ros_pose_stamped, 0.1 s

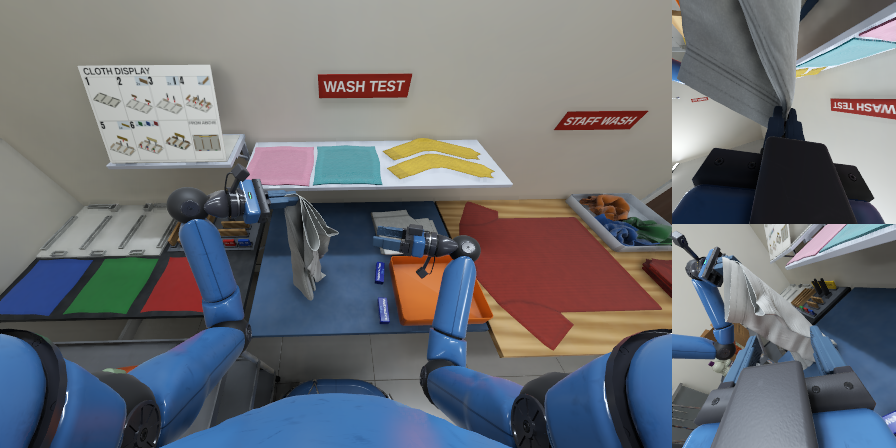R 504 -127 1163, 30 95 -13, 83 -32 -46, 72. L 532 116 1285, 46 -82 -34, 88 36 31, 7. Base. Head 0 50. Camera 108 0 1688, 64 0 -77, 0 -100 0
right_pose: {position: {x: 0.5036, y: -0.1271, z: 1.1625}, orientation: {x: -0.693, y: -0.289, z: -0.425, w: 0.506}}
right_gripper: {position: 0.0715}
left_pose: {position: {x: 0.5323, y: 0.1157, z: 1.2854}, orientation: {x: 0.530, y: 0.625, z: -0.203, w: 0.536}}
left_gripper: {position: 0.0069}
base: {forward: 0.0000, left: 0.0000, turn_left: 0.000}
head: {pan: 0.000, tilt: 0.871}

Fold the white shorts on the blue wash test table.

right_pose: {position: {x: 0.5042, y: -0.1251, z: 1.1702}, orientation: {x: -0.667, y: -0.337, z: -0.453, w: 0.485}}
left_pose: {position: {x: 0.5299, y: 0.1208, z: 1.2852}, orientation: {x: 0.507, y: 0.632, z: -0.243, w: 0.534}}
left_gripper: {position: 0.0056}
base: {forward: 0.0001, left: 0.0000, turn_left: 0.000}
